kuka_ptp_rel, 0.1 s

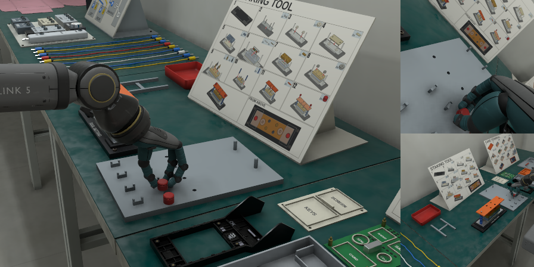R joints 106 95 77 114 -109 44 15, 434 -229 27, 0 0 -100, 100 -1 0, 10, tips 13 27 104, 17 48 105, 4 52 105. Torso joints 579. Base. Camera 176 -869 434, 42 81 -42, 89 -46 1

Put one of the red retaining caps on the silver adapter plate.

PTP_REL {A1 -0.11, A2 -1.85, A3 2.12, A4 2.73, A5 0.60, A6 1.69, A7 2.95}
GRIP(0.0)
